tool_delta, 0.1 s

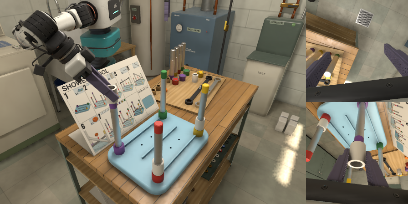R -130 326 542, 54 82 18, -32 0 95, 36. L 99 278 1509, 0 100 0, 15 0 99, 128. Base. Camera 618, 0 55 83, 100 0 0

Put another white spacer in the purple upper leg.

R510500514500500500464 B500500500
